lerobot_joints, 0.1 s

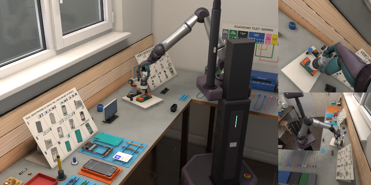R joints -43 35 35 101 106 -30 -103, 271 512 190, 0 0 -100, 62 78 0, 40, tips 15 19 125, 23 74 125, 7 74 125, -10 40 66, -21 39 60. Torso joints 675. Base. Camera -1840 908 1053, 90 -15 -42, -17 -98 -1
{"j1.pos": -43.0, "j2.pos": 35.2, "j3.pos": 35.3, "j4.pos": 101.5, "j5.pos": 105.7, "j6.pos": -29.7, "j7.pos": -103.2, "grip.pos": 41, "thumb_x.pos": 15.0, "thumb_y.pos": 19.3, "thumb_z.pos": 124.8, "index_x.pos": 23.3, "index_y.pos": 73.9, "index_z.pos": 125.4, "middle_x.pos": 6.6, "middle_y.pos": 74.1, "middle_z.pos": 125.0, "ring_x.pos": -9.8, "ring_y.pos": 40.1, "ring_z.pos": 65.8, "little_x.pos": -21.2, "little_y.pos": 38.9, "little_z.pos": 59.7, "t1.pos": 675.2, "forward.pos": 0.0, "left.pos": 0.0, "turn_left.pos": 0.0}

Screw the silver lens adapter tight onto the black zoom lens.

{"j1.pos": -42.8, "j2.pos": 35.1, "j3.pos": 35.4, "j4.pos": 101.6, "j5.pos": 105.8, "j6.pos": -29.6, "j7.pos": -103.3, "grip.pos": 40, "thumb_x.pos": 15.0, "thumb_y.pos": 20.4, "thumb_z.pos": 124.3, "index_x.pos": 23.2, "index_y.pos": 73.8, "index_z.pos": 125.4, "middle_x.pos": 6.6, "middle_y.pos": 74.1, "middle_z.pos": 125.0, "ring_x.pos": -9.8, "ring_y.pos": 40.2, "ring_z.pos": 65.8, "little_x.pos": -20.7, "little_y.pos": 38.9, "little_z.pos": 59.8, "t1.pos": 675.2, "forward.pos": -0.1, "left.pos": 0.1, "turn_left.pos": 0.0}
